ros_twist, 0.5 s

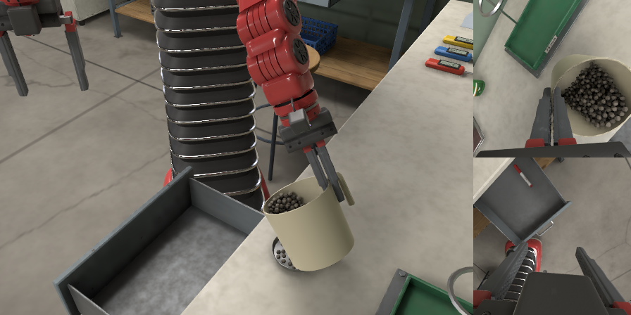R 645 -322 498, 0 0 -100, 0 -100 0, 80. L 816 97 346, 47 33 -82, -3 -92 -39, 3. Camera 1273 -143 840, -75 13 -64, 18 98 0

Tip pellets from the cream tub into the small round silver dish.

right_twist: {linear: {x: 0.000, y: 0.000, z: 0.000}, angular: {x: 0.00, y: 0.00, z: 0.00}}
right_gripper: {position: 0.080}
left_twist: {linear: {x: -0.031, y: -0.024, z: 0.002}, angular: {x: -0.09, y: 0.13, z: 0.00}}
left_gripper: {position: 0.000}
